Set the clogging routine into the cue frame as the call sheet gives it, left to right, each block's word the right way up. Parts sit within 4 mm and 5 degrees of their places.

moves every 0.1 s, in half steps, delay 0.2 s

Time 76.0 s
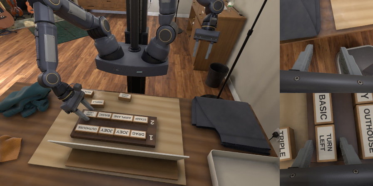C542 R443646371554584493488500401050e407539427 L576601428481586452407500536050e531505486

R489414538500498500500
R482420559500498500540
R476426573500498500540
R476434575502500500540
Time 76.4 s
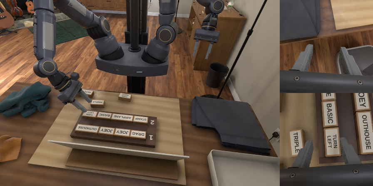C542 R441630379554584493489499401050e407528438 L576601428481586452407500536050e531505486

R478444565502500500540
R482456551502498500540
R491474530500498500540
R498490512500500500535
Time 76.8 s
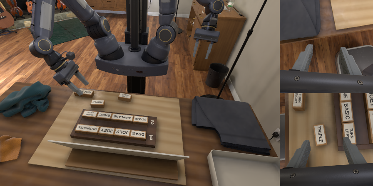C542 R437620391554584494489500401075e406519453 L576601428481586452407500536050e531505486

hold
R500500502
hold
hold
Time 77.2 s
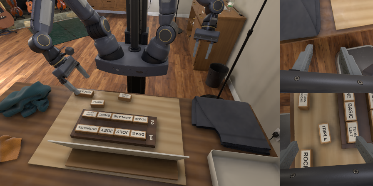C542 R436619392554584494489500401110e406518454 L576601428481586452407500536050e531505486

hold
hold
hold
hold
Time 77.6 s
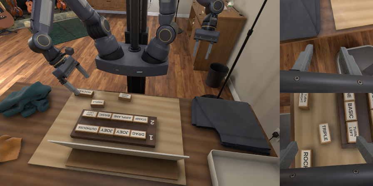C542 R436619392554584494489500401110e406518454 L576601428481586452407500536050e531505486

hold
hold
hold
hold
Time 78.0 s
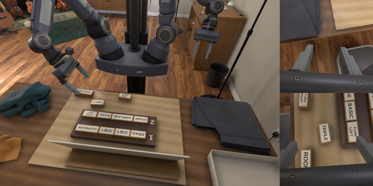C542 R436619392554584494489500401110e406518454 L576601428481586452407500536050e531505486

done
